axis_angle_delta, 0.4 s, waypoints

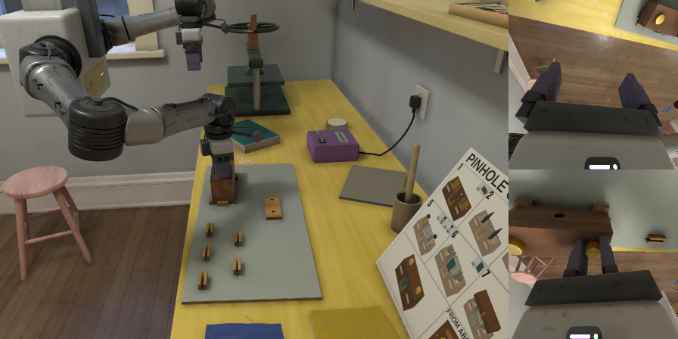R 464 -308 98, 0 0 -100, 21 -98 0, 22. L 395 -10 321, 0 0 -100, 0 -100 0, 94. Base. Camera 507 -1302 607, 4 89 -46, 100 -6 -3

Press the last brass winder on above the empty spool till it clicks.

right position: -0.1 0.1 0.3; rotation: 0.87 0.37 -0.33 0.2; gripper: 0.1
left position: 0.0 0.0 0.1
base: 0.0 0.0 0.0
